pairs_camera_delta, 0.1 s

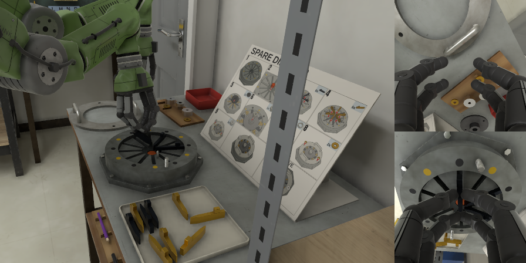R -142 -12 877, 14 96 23, 75 -25 61, 2, tips 19 -9 146, 18 9 146, -18 5 145, -18 -5 145. L -176 -157 1107, -6 89 44, 23 -42 88, 34, tips 18 25 147, 18 -25 147, -18 -25 147, -18 25 147. Base. Camera 472, 6 -89 -44

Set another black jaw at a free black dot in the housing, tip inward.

R: position x=+0 y=+3 z=+2 rotation rx=+0.4 ry=-0.6 rz=+0.0 grip=-2 thumb thumb_x=+0 thumb_y=+20 thumb_z=-11 index index_x=+0 index_y=-30 index_z=-18 middle middle_x=+0 middle_y=-27 middle_z=-17 ring ring_x=+0 ring_y=+27 ring_z=-17 | L: position x=+0 y=+0 z=+0 grip=-1 thumb thumb_x=+0 thumb_y=+0 thumb_z=+0 index index_x=+0 index_y=+0 index_z=+0 middle middle_x=+0 middle_y=-1 middle_z=+0 ring ring_x=+0 ring_y=+0 ring_z=+0 | base forward=+0 left=+0 turn_left=+0.0
